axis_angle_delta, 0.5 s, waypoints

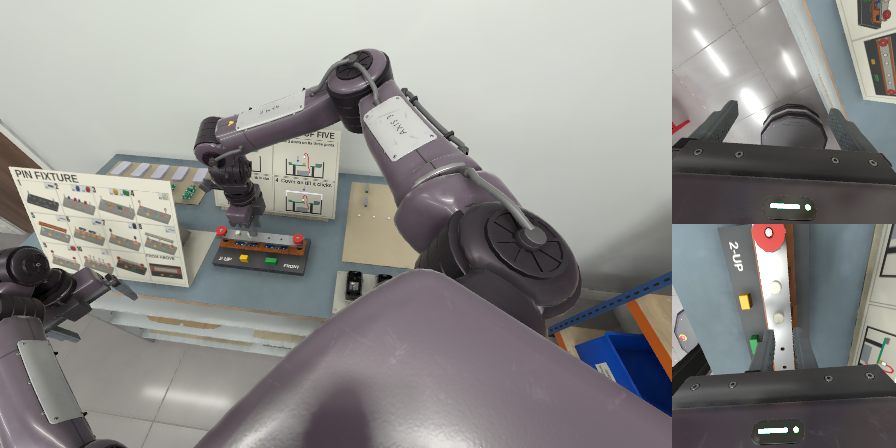R 558 -241 109, 0 0 -100, 55 -83 0, 22. L 622 129 106, 0 0 -100, 0 -100 0, 110. Base. Head -49 52. Camera 107 -58 680, 40 -47 -79, -76 -65 0

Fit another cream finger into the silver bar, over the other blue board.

right position: -12.5 -14.7 0.4; rotation: 0.60 0.74 -0.30 0.1; gripper: 3.0
left position: -0.1 -0.1 0.0; rotation: 0.00 -0.99 -0.11 0.1
base: 0.0 0.0 0.0
